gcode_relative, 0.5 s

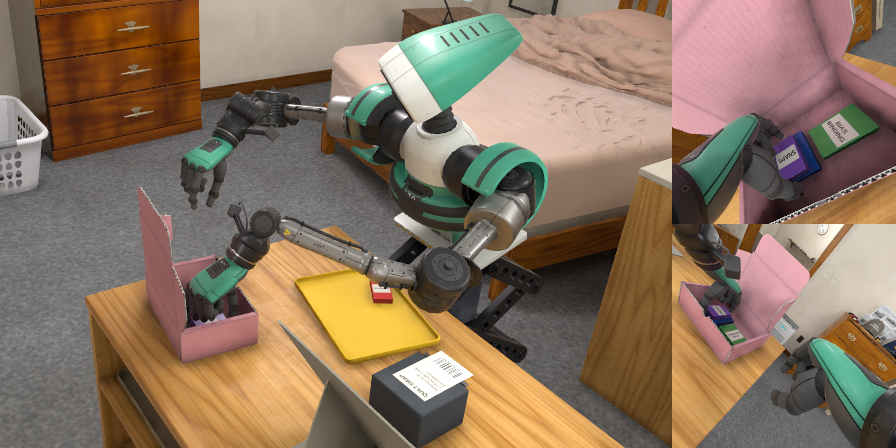R 588 -173 954, 22 10 -97, 93 29 24, 17, tips 15 24 125, 15 69 125, 6 43 74, -10 41 66, -21 39 60. L 701 78 854, -1 -1 -100, -99 10 1, 51, tips 15 -1 124, 14 -91 125, 6 -43 74, -10 -39 64, -21 -39 58. Base. Camera 1216 1119 1717, -53 -69 -49, -82 57 7

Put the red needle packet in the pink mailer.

T1 G91 G1 X0.0 Y0.0 Z0.0 A0.0 B0.0 C0.0 S17.3
T2 G91 G1 X-9.1 Y-0.9 Z61.7 A-0.1 B0.0 C-3.4 S62.3
T2 M100 (thumb) -0.1 7.8 0.0
T2 M100 (index) 0.0 -7.8 0.0
T2 M100 (ring) 0.0 -0.9 0.7
T2 M100 (little) -0.3 0.1 1.0
